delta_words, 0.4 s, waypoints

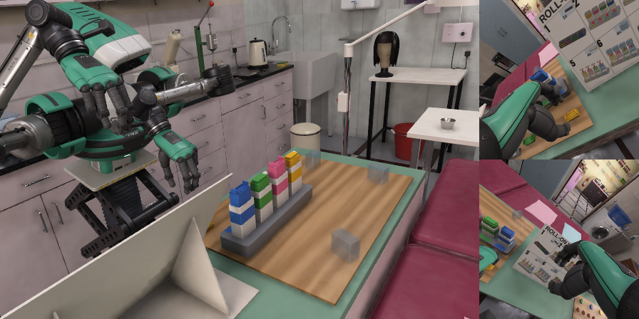R -257 188 640, 1 100 -1, 79 -1 -61, 38, tips 15 20 125, 24 73 125, 6 73 126, -10 41 66, -21 39 59. L -182 398 771, 1 100 -1, -80 1 60, 44, tips 15 -18 124, 24 -77 125, 6 -77 125, -10 -41 66, -22 -39 60. Base. Camera 546, -3 40 91, 100 9 0

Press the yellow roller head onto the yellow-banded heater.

R right 0 close 1t500500500m500500500r500500500l500499501 L right 44 down 89 away 5 tipaway 0 open 1t500500500i500500500m500500500r500500500l500500500 B500500500
